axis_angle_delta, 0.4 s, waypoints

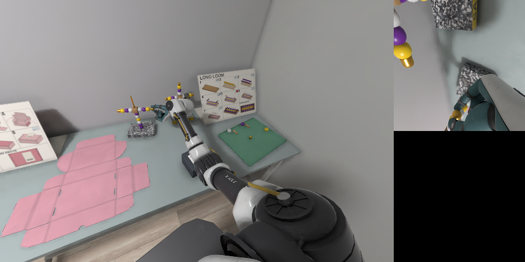R 741 -233 172, 80 59 8, 15 -8 -99, 5, tips 16 32 125, 16 60 126, 7 44 68, -10 41 60, -22 40 55. Base. Head -35 41. Camera 93 -52 628, 57 -43 -70, -58 -81 4

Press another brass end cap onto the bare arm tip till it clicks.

position: 0.2 0.3 0.0; rotation: -0.20 0.95 0.22 0.1; gripper: 0.0; thumb: 0.1 0.5 -0.1; index: 0.1 -0.5 -0.2; middle: 0.0 0.0 0.0; ring: 0.0 0.0 0.1; little: 0.1 0.0 -0.1
base: 0.0 0.0 0.0
head: -0.1 0.0
